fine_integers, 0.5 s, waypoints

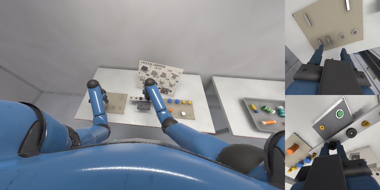R 526 -1 122, 0 0 -100, 42 91 0, 28. L 457 383 143, 0 0 -100, -50 -87 0, 59. Base. Head 6 59. Camera 97 7 894, 51 5 -86, 10 -99 0
52580,-140,12239,-6691,-30662,0,2771,45729,38336,14269,-30324,8094,-19,5889,0,0,0,1026,10325

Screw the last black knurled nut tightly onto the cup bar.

52600,-133,11808,-8156,-30306,-3,15,45755,38334,14257,-30325,8095,-13,5890,2,2,-3,1023,10326
